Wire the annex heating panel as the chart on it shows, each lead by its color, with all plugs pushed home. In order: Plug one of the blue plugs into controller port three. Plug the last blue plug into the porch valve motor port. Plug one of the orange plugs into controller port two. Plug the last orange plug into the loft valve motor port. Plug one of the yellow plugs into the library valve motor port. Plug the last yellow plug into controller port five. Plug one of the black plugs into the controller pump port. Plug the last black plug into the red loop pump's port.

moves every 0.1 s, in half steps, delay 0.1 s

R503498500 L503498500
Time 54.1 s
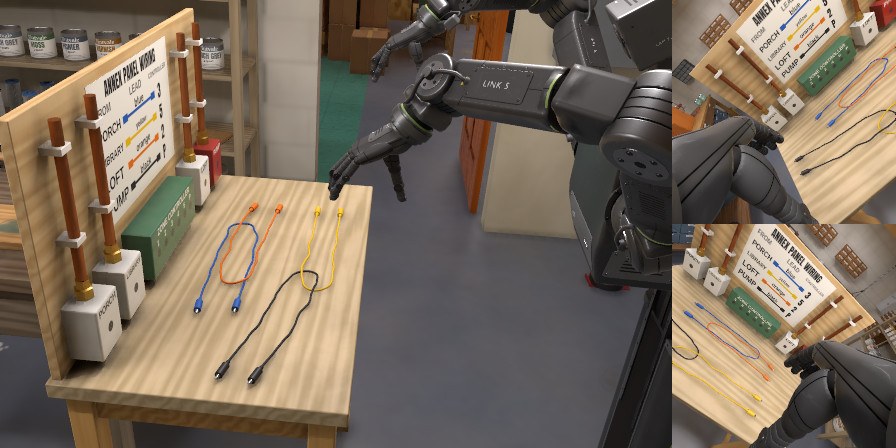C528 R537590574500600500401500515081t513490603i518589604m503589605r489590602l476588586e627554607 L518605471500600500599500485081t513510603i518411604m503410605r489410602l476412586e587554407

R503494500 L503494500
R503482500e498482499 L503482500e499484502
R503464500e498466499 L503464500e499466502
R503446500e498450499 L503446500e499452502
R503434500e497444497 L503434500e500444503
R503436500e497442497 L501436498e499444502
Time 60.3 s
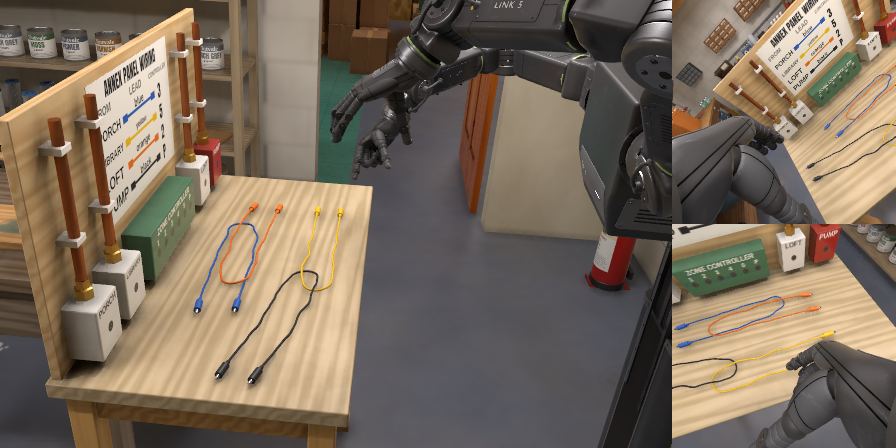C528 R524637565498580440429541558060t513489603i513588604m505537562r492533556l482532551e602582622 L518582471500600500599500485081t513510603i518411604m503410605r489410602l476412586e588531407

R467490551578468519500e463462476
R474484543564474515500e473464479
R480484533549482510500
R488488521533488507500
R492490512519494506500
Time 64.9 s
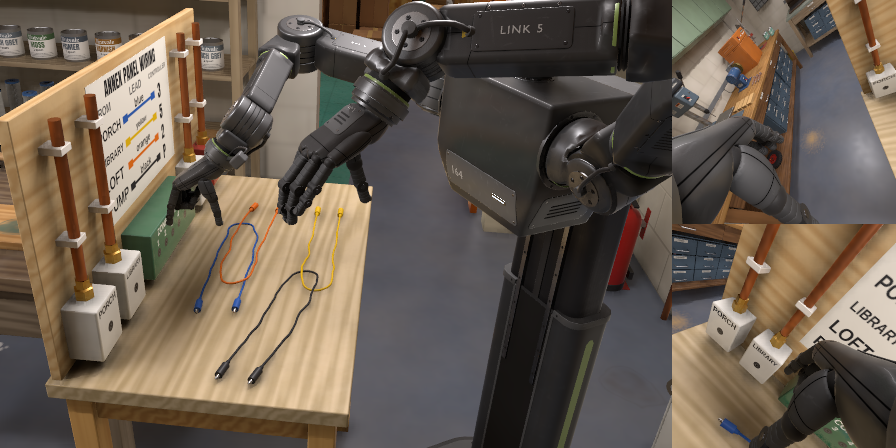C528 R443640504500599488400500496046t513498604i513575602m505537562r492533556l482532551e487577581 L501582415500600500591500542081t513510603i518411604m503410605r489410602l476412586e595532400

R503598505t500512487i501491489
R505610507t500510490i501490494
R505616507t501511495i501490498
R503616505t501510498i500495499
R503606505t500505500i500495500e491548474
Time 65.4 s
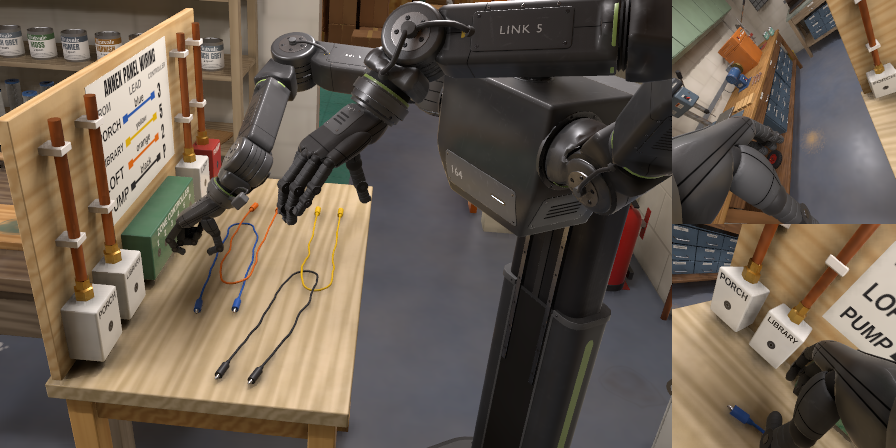C528 R443661505501599488400500496021t514516591i514561592m505537562r492533556l482532551e485587578 L501582415500600500591500542081t513510603i518411604m503410605r489410602l476412586e595532400

R503588505499502502500t500501500i501496500
R505556504
Rt500501500i500498500
R503510503t501504500
Rt500502499i500497499l500500499
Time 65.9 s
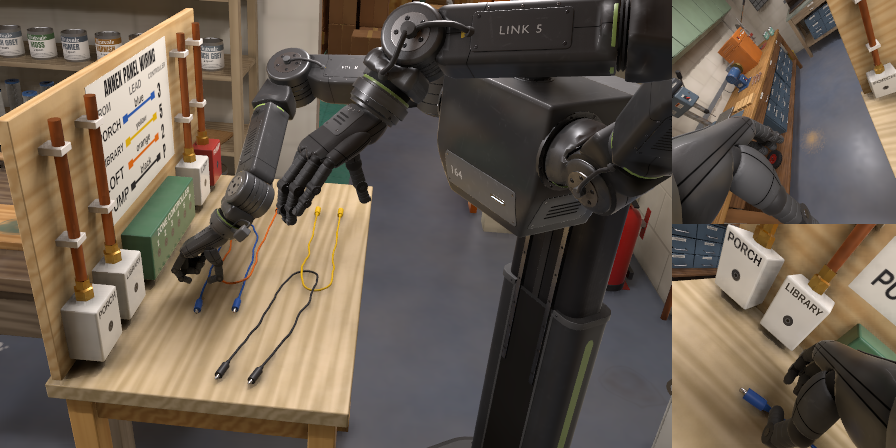C528 R443673505500599487400500497016t514519591i514557592m505537562r492533556l482532551e484592576 L501582415500600500591500542081t513510603i518411604m503410605r489410602l476412586e595532400

Rt500508497i501492496m501500498r500500498l501500498
Rt500501500i500499500m501500500r500501500l501500500
R503500500t500500501i499503502m500500501
R503510497i499505502l500500501
R502520491
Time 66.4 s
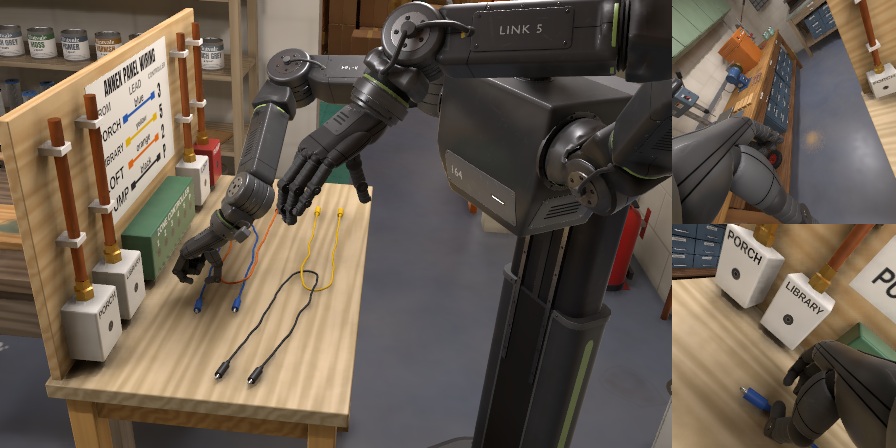C528 R443673505500599487400500497012t514522591i514557592m505536562r492534556l482533550e484592575 L501582415500600500591500542081t513510603i518411604m503410605r489410602l476412586e595532400

R503536487
R503548484501502498500
R503550487
R502544491
R501534496
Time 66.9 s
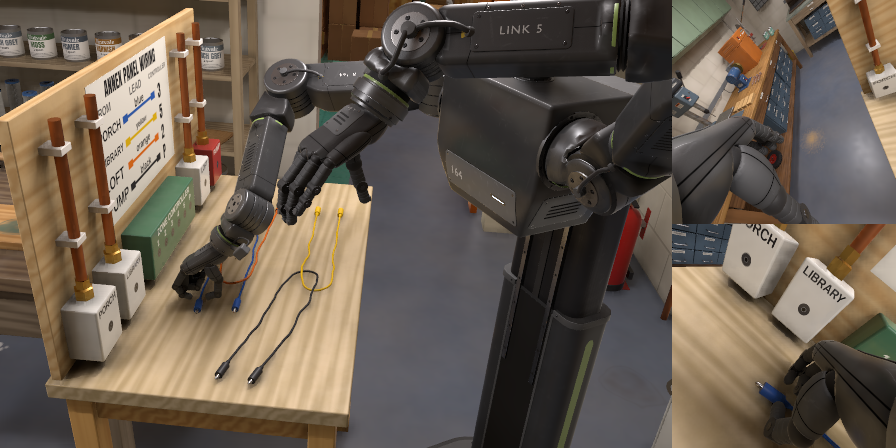C528 R443682502501599488400501498013t514522591i514558592m505536563r492534556l482533550e483597571 L501582415500600500591500542081t513510603i518411604m503410605r489410602l476412586e595532400

R503524500
R503514500
hold
hold
hold
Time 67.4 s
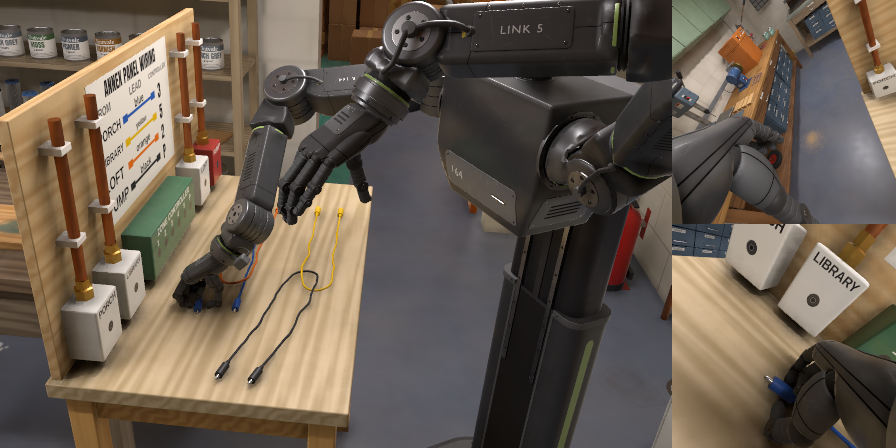C528 R444685502501599488400500498013t514522590i514558591m505536562r492534556l482533550e483599569 L502582415500600500591500542081t513510603i518411604m503410605r489410602l476412586e595532400

R502498501
R502494501
hold
hold
hold
hold
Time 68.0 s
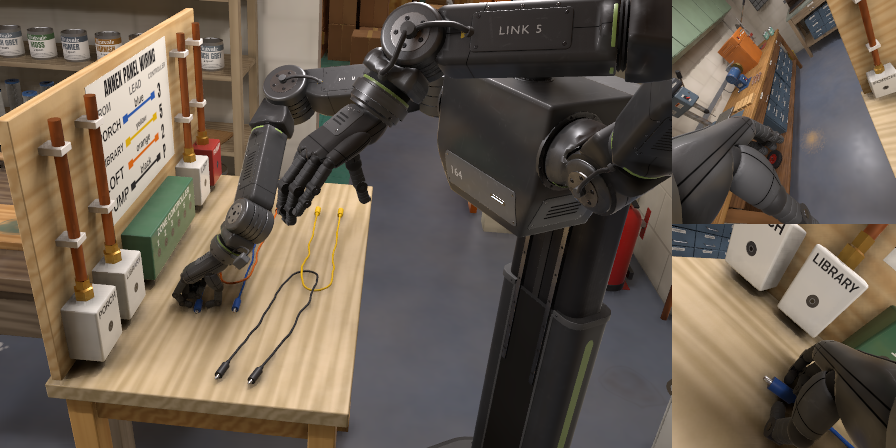C528 R444684502501599488400500498013t514522591i514558592m505536563r492534556l482533550e483599570 L501582415500600500591500542081t513510603i518411604m503410605r489410602l476412586e595532400

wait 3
Rt500503500i500497500
Rt501505500i501495500
Ri501495500
Ri500495500
Ri500495500
